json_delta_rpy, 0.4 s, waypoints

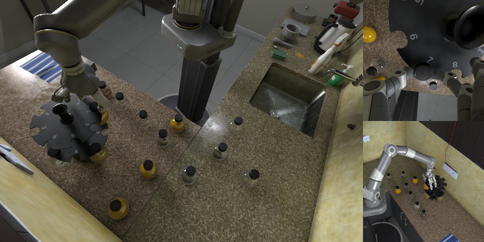R 617 178 261, -4 -2 -100, 44 -90 0, 43, tips 0 -35 176, 30 100 175, 0 31 178, -30 100 175. Camera 659 682 840, -39 -39 -83, -80 59 10

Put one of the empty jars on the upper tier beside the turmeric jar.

{"arm": {"position": {"x": -4.0, "y": -4.1, "z": 27.3}, "rotation": {"roll": -0.1, "pitch": -0.2, "yaw": 0.8}, "grip": 0.60, "thumb": {"thumb_x": 0.0, "thumb_y": -23.6, "thumb_z": 0.0}, "index": {"index_x": 0.0, "index_y": 21.9, "index_z": -15.0}, "middle": {"middle_x": 0.0, "middle_y": 25.9, "middle_z": 0.1}, "ring": {"ring_x": 0.0, "ring_y": 21.9, "ring_z": -14.9}}}
